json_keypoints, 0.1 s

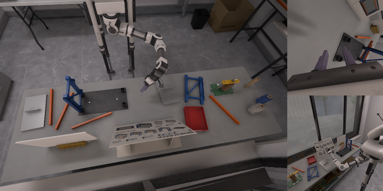R 767 152 124, 24 -55 -80, 53 -61 58, 42. Base. Camera 1215 17 981, -42 13 -90, 19 98 5
{"arm": {"points": [738.6, 217.9, 219.6, 750.7, 170.6, 105.6, 783.8, 132.6, 141.8]}, "base": [0.0, 0.0, 0.000]}

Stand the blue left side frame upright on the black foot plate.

{"arm": {"points": [731.2, 249.2, 215.5, 741.6, 202.4, 101.2, 783.0, 170.6, 134.9]}}
